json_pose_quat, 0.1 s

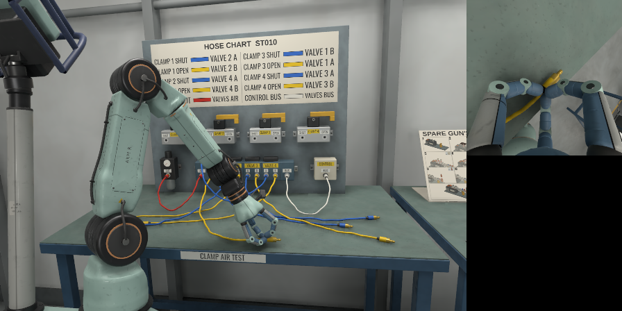R 207 -342 15, -3 -50 -87, -90 -37 24, 4, tips 0 -11 130, 9 5 125, -6 6 131. Base. Camera -706 -402 463, 97 16 -19, 15 -99 -4
{"arm": {"position": [0.207, -0.342, 0.015], "rotation": [0.227, 0.819, -0.513, 0.125], "gripper": 0.004, "thumb": [0.000, -0.011, 0.130], "index": [0.009, 0.005, 0.125], "middle": [-0.006, 0.006, 0.131]}, "base": [0.000, 0.000, 0.000]}

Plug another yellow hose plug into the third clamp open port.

{"arm": {"position": [0.208, -0.338, 0.039], "rotation": [0.227, 0.819, -0.512, 0.125], "gripper": 0.000, "thumb": [0.000, -0.006, 0.128], "index": [0.010, 0.006, 0.128], "middle": [0.002, -0.001, 0.125]}}
